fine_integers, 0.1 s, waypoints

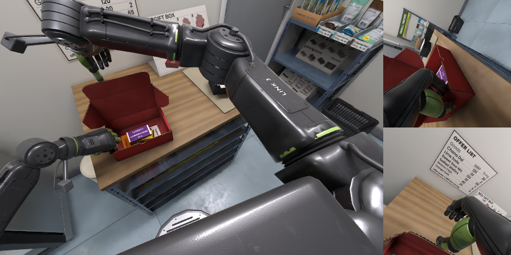R 587 109 1142, 14 1 -99, 99 10 14, 48, tips 15 15 125, 21 78 125, 4 78 125, -13 79 121, -27 81 109. L 459 166 911, 41 -2 -91, -10 99 -7, 9, tips 15 -32 125, 21 -54 126, 4 -57 125, -12 -54 122, -28 -58 109. Base. Head -20 54. Camera 93 -22 1433, 55 -20 -81, -34 -94 0
58704,10872,114243,20429,22518,1596,4780,1455,1544,12472,2109,7849,12500,384,7799,12546,-1250,7924,12143,-2735,8082,10908,45948,16641,91084,-1572,27174,-687,876,1516,-3160,12497,2118,-5351,12609,430,-5721,12523,-1239,-5441,12249,-2752,-5800,10891,0,0,0,-3426,9425

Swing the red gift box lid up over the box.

58660,10883,114306,20375,22701,1572,4907,1459,1507,12475,2113,7867,12502,388,7890,12502,-1253,7907,12141,-2731,8067,10909,45948,16641,90884,-1573,27196,-716,616,1520,-3088,12375,2097,-5106,12538,430,-5222,12523,-1231,-5383,12134,-2754,-5223,10893,-20,-41,0,-3359,9418
